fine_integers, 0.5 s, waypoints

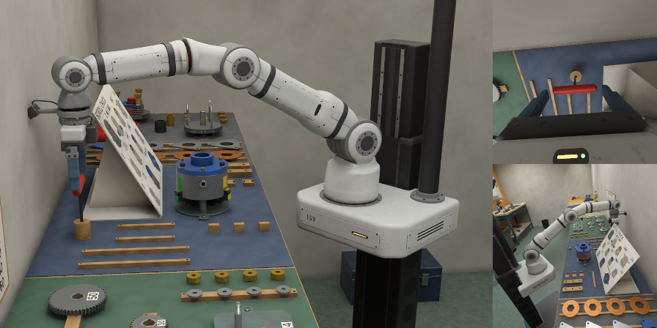R 732 -239 148, -2 -2 -100, -63 -78 3, 104. Base. Camera 1477 1013 611, -68 -67 -29, -71 71 1
73196,-23898,14837,29378,-10371,-119,10400,0,0,0

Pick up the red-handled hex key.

73173,-23888,12934,29211,-10364,-187,10400,-9,-1,1
